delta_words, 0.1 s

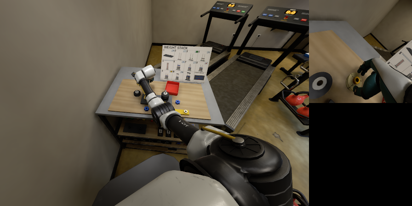R -56 567 673, 0 100 1, -7 -1 100, 39, tips 15 19 124, 24 73 125, 6 73 125, -10 40 65, -21 39 59. Base. Head -28 49. Camera 1506, 0 77 64, 100 0 0

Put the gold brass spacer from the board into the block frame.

R down 9 close 11t500507499i500497500m500497499r500500500l500500499 B500500500
